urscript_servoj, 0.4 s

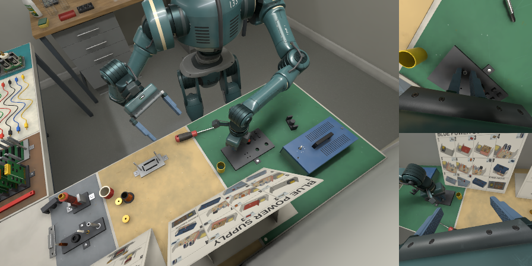R joints 16 45 19 129 -106 93 -5, 432 -294 257, 63 43 -64, 57 -82 1, 110. L joints 70 1 -82 69 -112 89 -71, 478 -57 31, 1 -1 -100, -67 75 -1, 20. Torso joints 442. Base. Camera 800 -251 747, -52 8 -85, 31 95 -9
servoj([0.2822, 0.7891, 0.3251, 2.2587, -1.8512, 1.6315, -0.0849]) # right
rq_move(0) # right
servoj([1.2192, 0.0108, -1.4395, 1.1992, -1.9482, 1.5491, -1.2444]) # left
rq_move(210) # left
set_torso([0.442])
set_base([0.000, 0.000, 0.0000])

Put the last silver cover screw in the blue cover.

rq_move(255) # left
set_base([0.000, 0.000, -0.0001])
